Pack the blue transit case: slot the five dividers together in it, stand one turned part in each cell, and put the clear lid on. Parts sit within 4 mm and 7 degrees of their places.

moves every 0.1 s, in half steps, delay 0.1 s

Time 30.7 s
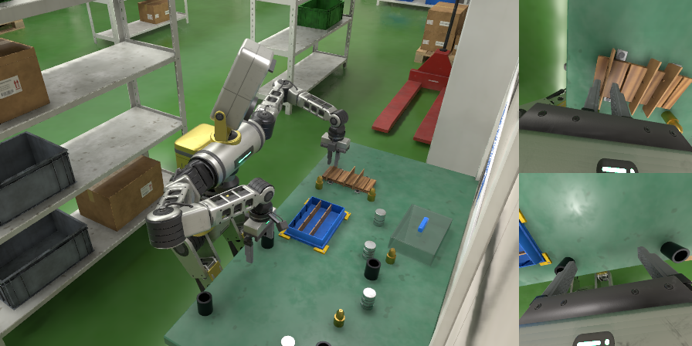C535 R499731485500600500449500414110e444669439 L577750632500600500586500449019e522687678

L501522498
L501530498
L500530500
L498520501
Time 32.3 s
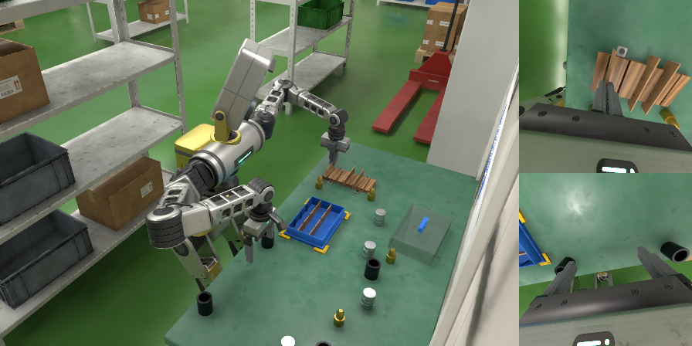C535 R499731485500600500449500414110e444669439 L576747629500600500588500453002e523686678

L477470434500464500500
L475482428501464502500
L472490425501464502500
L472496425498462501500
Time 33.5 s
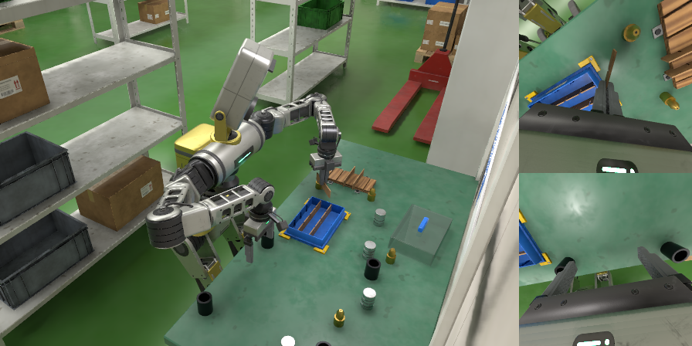C535 R499731485500600500449500414110e444669439 L560741583500600500596500529002e557692655

L472500425498462501500
L472500425498464501500
L472500425500464500500
L472500425500462500500e532498408
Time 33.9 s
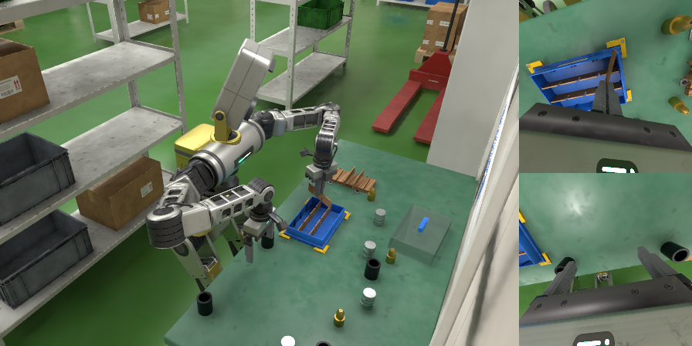C535 R499731485500600500449500414110e444669439 L553741565500600500583500556002e568694637

L472502425500462500500
L474504424498464501500
L475504426498464501500
L477508436500468500500
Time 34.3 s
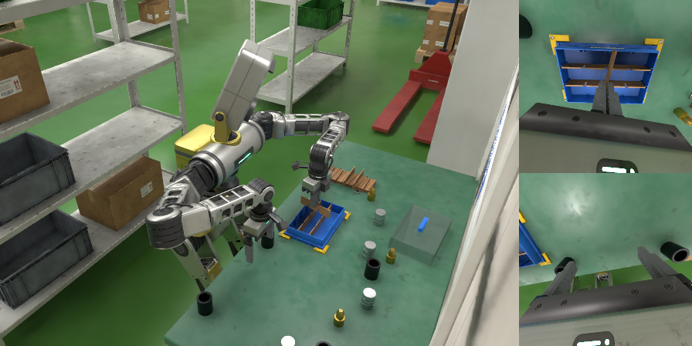C535 R499731485500600500449500414110e444669439 L548741548500600500564500577002e574694617

L481514449500476500500
L486520466498484501500
L494524485
L499518498
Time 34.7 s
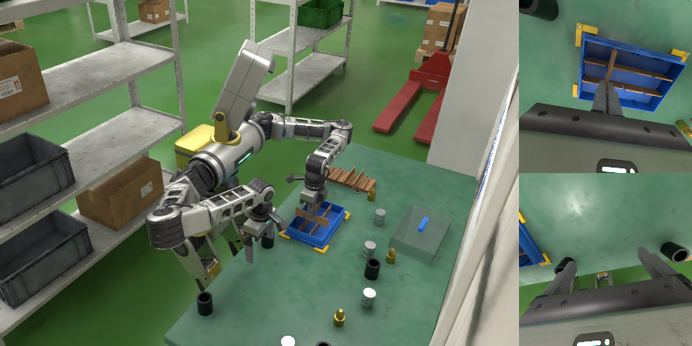C535 R499731485500600500449500414110e444669439 L544745539500600500551500586002e575696604

L500508500
L500502500
hold
hold
L501512502
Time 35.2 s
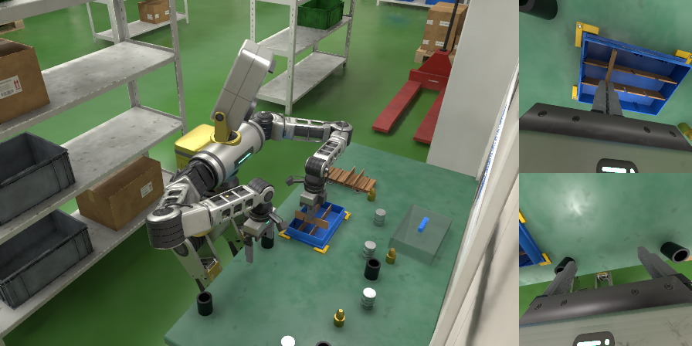C535 R499731485500600500449500414110e444669439 L544746539500600500551500586002e575698604

L500526500
L500536500
L500540500
L500538500
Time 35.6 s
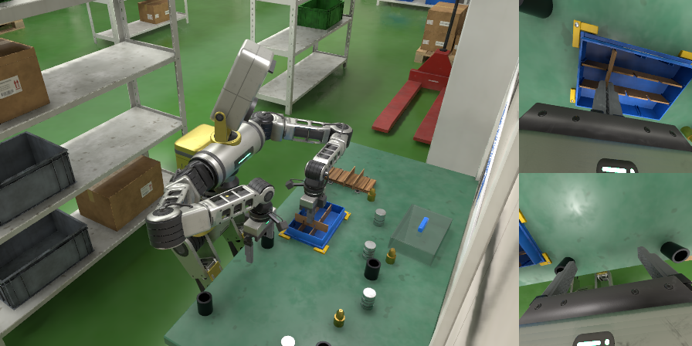C535 R499731485500600500449500414110e444669439 L544750539499600500551500586002e574700604

L500532500
L500518500
hold
hold
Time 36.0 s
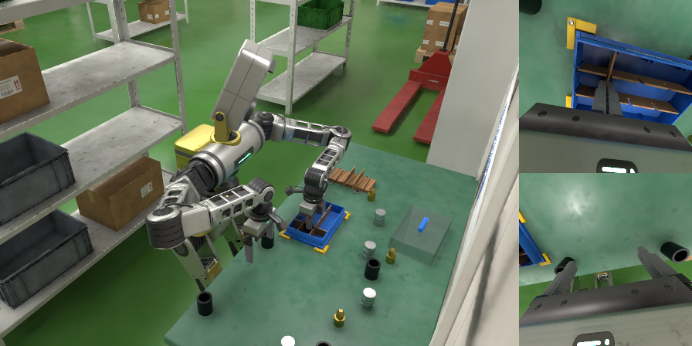C535 R499731485500600500449500414110e444669439 L544757539499600500551500586002e574703605

L502502499499500498517
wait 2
L502502499500500500500
hold
L500500500
